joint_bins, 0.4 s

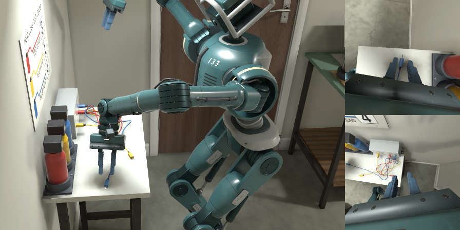R joints 145 67 -109 103 -73 96 -154, 431 -341 360, 38 7 -92, 17 -98 0, 27. L joints 107 19 -127 88 -92 81 -42, 525 193 59, 16 46 -87, 95 -32 0, 27. Torso joints 330. Base. Camera 645 1280 966, -25 -81 -53, -96 28 3

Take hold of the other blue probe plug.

128 128 128 128 128 128 128 62 124 128 127 127 125 125 130 62 128 128 128 128
